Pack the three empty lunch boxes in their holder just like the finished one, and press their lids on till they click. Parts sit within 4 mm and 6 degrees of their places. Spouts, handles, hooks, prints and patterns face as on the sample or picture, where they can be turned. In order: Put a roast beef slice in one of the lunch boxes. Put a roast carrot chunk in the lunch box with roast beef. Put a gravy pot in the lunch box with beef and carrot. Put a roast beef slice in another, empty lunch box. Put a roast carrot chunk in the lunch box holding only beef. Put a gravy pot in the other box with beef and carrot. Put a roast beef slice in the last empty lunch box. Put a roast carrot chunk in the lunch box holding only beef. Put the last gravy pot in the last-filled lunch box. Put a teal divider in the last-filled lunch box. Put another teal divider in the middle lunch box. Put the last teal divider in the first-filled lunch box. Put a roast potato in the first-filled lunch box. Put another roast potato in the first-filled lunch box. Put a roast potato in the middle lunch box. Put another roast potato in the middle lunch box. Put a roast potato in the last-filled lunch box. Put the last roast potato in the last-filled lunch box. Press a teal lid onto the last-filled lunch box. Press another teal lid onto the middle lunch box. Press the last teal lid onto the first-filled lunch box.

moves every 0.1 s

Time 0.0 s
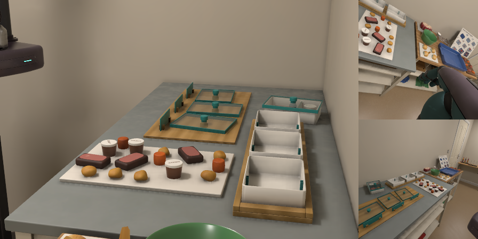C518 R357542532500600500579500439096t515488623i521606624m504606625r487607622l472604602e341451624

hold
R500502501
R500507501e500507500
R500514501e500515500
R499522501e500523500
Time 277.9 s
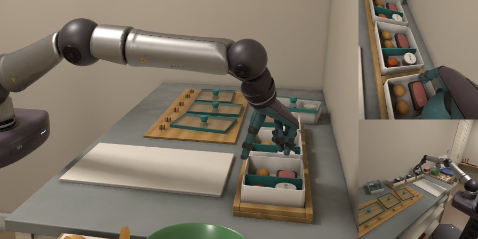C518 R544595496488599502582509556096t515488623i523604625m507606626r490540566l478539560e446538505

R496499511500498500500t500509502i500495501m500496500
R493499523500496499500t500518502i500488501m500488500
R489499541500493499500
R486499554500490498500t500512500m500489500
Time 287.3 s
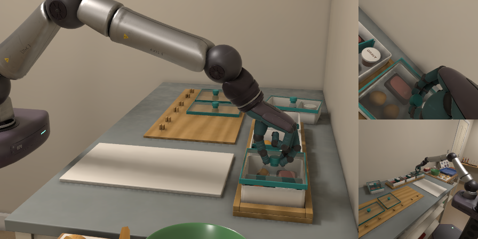C518 R548598490502600499600498499017t515531624i523563625m506563625r490542558l478541553e439520513

R499503500
R499504500
R499505500
R499504500
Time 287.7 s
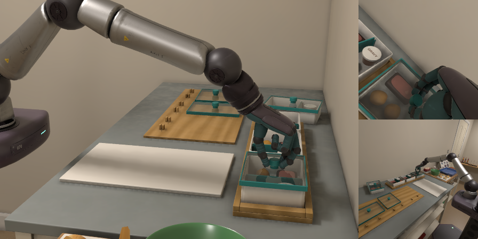C518 R548599490502600499600498499017t515531624i523563625m506563625r490542558l478541553e439520513

hold
hold
hold
hold
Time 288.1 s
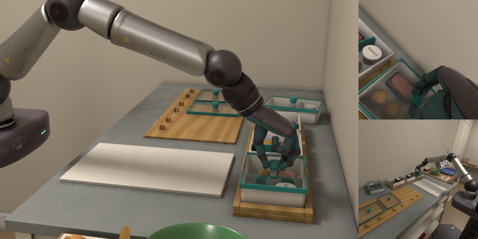C518 R548600490502600499600498499017t515531624i523563625m506563625r490542558l478541553e439521513

hold
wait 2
R499504500
R499509500
R499513500
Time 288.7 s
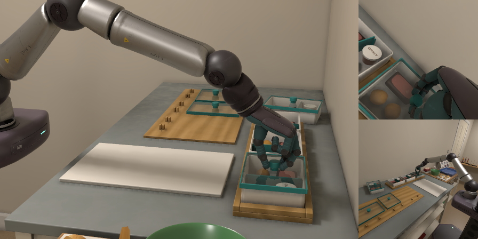C518 R548600490502600499600498499017t515531624i523563625m506563625r490542558l478541553e439521513

R499518500
R499522500
R499525500
R498525500
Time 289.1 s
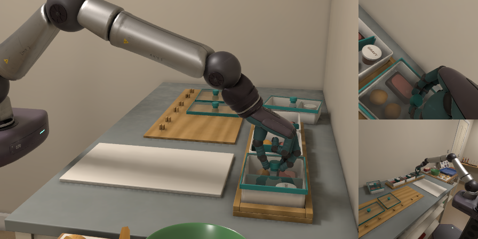C518 R548601490503600499600497499017t515530624i523563625m506563625r490542558l478541553e440522513

hold
hold
hold
hold
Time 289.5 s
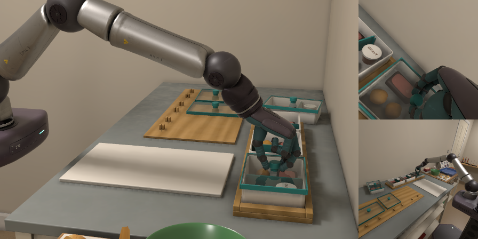C518 R548601490503600499600497499017t515531623i523563625m506563625r490542558l478541553e440522513

R499518501
R499512501
R499505501
R498500501
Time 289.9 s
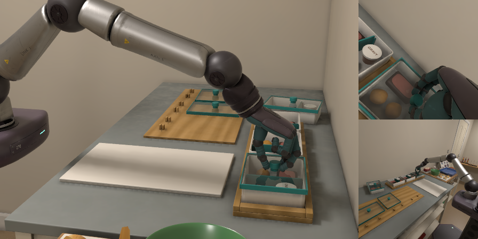C518 R548601490502600499600498499017t515531624i523563625m506563625r490542558l478541553e440522513

R498497500
R498496500
R498495501
hold
